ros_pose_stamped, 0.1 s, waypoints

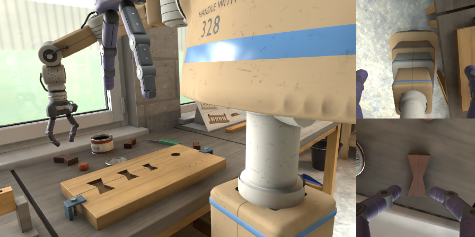R 303 -651 84, 0 0 -100, 89 45 0, 37, tips 0 -27 146, 0 27 146. L 283 -27 315, 0 0 -100, 0 -100 0, 126, tips 0 75 146, 0 -74 147. Base. Camera 399 295 338, -51 -83 -22, -85 53 -4
right_pose: {position: {x: 0.3026, y: -0.6514, z: 0.0838}, orientation: {x: -0.524, y: -0.852, z: 0.000, w: 0.001}}
right_gripper: {position: 0.0372}
right_thumb: {thumb_x: 0.0000, thumb_y: -0.0273, thumb_z: 0.1459}
right_index: {index_x: 0.0000, index_y: 0.0265, index_z: 0.1464}
left_pose: {position: {x: 0.2828, y: -0.0265, z: 0.3154}, orientation: {x: -1.000, y: 0.000, z: 0.001, w: 0.001}}
left_gripper: {position: 0.1261}
left_thumb: {thumb_x: 0.0000, thumb_y: 0.0746, thumb_z: 0.1460}
left_index: {index_x: 0.0000, index_y: -0.0740, index_z: 0.1466}
base: {forward: 0.0000, left: 0.0000, turn_left: 0.000}

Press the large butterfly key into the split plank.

right_pose: {position: {x: 0.3057, y: -0.6502, z: 0.0475}, orientation: {x: -0.524, y: -0.852, z: 0.000, w: 0.001}}
right_gripper: {position: 0.0378}
right_thumb: {thumb_x: 0.0000, thumb_y: -0.0278, thumb_z: 0.1457}
right_index: {index_x: 0.0000, index_y: 0.0268, index_z: 0.1465}
left_pose: {position: {x: 0.2827, y: -0.0269, z: 0.3156}, orientation: {x: -1.000, y: 0.000, z: 0.000, w: 0.001}}
base: {forward: -0.0001, left: -0.0002, turn_left: 0.001}
